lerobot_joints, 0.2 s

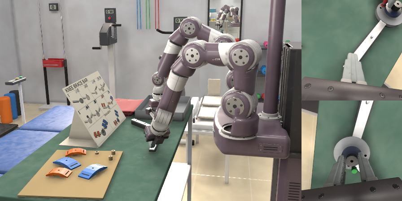R joints 4 24 26 104 0 25 59, 415 -215 52, 0 0 -100, 89 46 0, 31. L joints -16 -3 83 79 112 28 32, 410 -13 32, 34 -55 -76, -85 -53 0, 0. Torso joints 684. Base. Camera 89 1379 614, 22 -94 -26, -98 -22 -2
{"right_j1.pos": 4.1, "right_j2.pos": 24.2, "right_j3.pos": 26.5, "right_j4.pos": 104.5, "right_j5.pos": -0.3, "right_j6.pos": 24.7, "right_j7.pos": 58.7, "right_grip.pos": 33, "left_j1.pos": -16.0, "left_j2.pos": -3.5, "left_j3.pos": 82.9, "left_j4.pos": 79.2, "left_j5.pos": 111.7, "left_j6.pos": 28.1, "left_j7.pos": 31.7, "left_grip.pos": 0, "t1.pos": 684.3, "forward.pos": 0.0, "left.pos": 0.0, "turn_left.pos": 0.0}

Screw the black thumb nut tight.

{"right_j1.pos": 4.0, "right_j2.pos": 24.3, "right_j3.pos": 26.4, "right_j4.pos": 104.2, "right_j5.pos": -0.7, "right_j6.pos": 25.0, "right_j7.pos": 31.7, "right_grip.pos": 33, "left_j1.pos": -16.2, "left_j2.pos": -2.9, "left_j3.pos": 82.9, "left_j4.pos": 78.9, "left_j5.pos": 111.8, "left_j6.pos": 27.9, "left_j7.pos": 31.7, "left_grip.pos": 0, "t1.pos": 683.9, "forward.pos": -0.1, "left.pos": 0.0, "turn_left.pos": 0.0}
